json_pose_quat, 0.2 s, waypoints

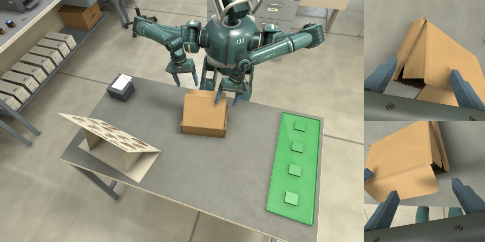R 435 -158 236, 18 25 -95, -4 -97 -26, 85. L 471 35 168, 40 -24 -88, 29 -88 37, 85. Base. Camera 1176 69 1059, -52 -20 -83, -23 97 -9
{"right": {"position": [0.435, -0.158, 0.236], "rotation": [0.128, -0.987, 0.029, -0.088], "gripper": 0.085}, "left": {"position": [0.471, 0.035, 0.168], "rotation": [0.161, 0.954, 0.180, 0.178], "gripper": 0.085}, "base": [0.000, 0.000, 0.000]}

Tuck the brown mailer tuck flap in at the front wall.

{"right": {"position": [0.429, -0.155, 0.240], "rotation": [0.117, -0.991, -0.012, -0.067]}, "left": {"rotation": [0.160, 0.954, 0.179, 0.178]}}
